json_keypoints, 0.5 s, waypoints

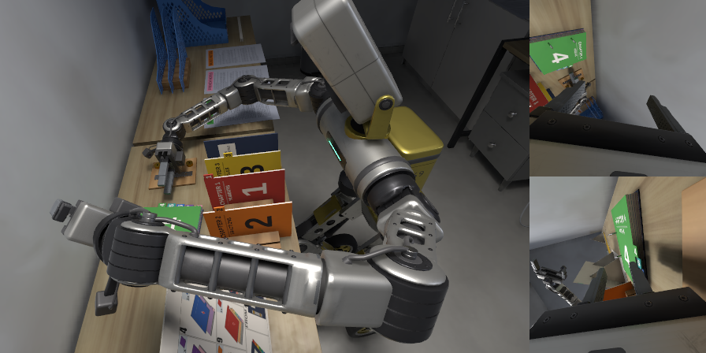R 566 -136 70, 22 95 -23, -5 -22 -97, 41. L 600 163 331, 53 -69 -49, 64 -6 77, 110. Base. Camera 382 503 728, -12 -67 -74, -97 23 -5
{"right": {"points": [539.5, -249.4, 96.8, 567.6, -128.9, 99.2, 564.8, -142.4, 40.1]}, "left": {"points": [536.5, 246.5, 389.3, 641.3, 159.5, 380.6, 558.4, 166.8, 280.7]}, "base": [0.0, 0.0, 0.000]}

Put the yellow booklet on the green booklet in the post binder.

{"right": {"points": [505.3, -230.2, 177.5, 527.5, -120.9, 126.9, 522.7, -149.1, 87.4]}, "left": {"points": [536.8, 247.0, 389.5, 641.4, 159.8, 380.7, 558.4, 167.5, 280.8]}, "base": [-0.2, -0.1, 0.000]}
